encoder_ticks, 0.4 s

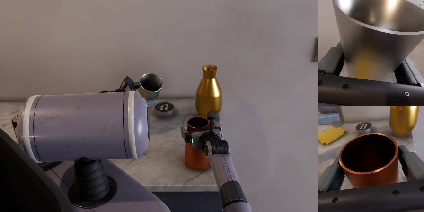R joints 64 -7 -58 61 -122 29 -9, 596 196 146, 49 83 -26, 86 -51 1, 94. L joints 61 76 -63 90 -126 12 -1, 620 479 178, 98 -9 -20, -18 -84 -50, 82. Torso joints 390. Camera -190 -508 857, 57 65 -50, 74 -67 -4
2781,1972,1386,2742,662,2383,1944,94,2746,2918,1335,3068,613,2189,2041,82,390

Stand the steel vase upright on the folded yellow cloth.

2741,2068,1405,2926,590,2450,2040,94,2636,2943,1429,2984,581,2162,2223,72,390
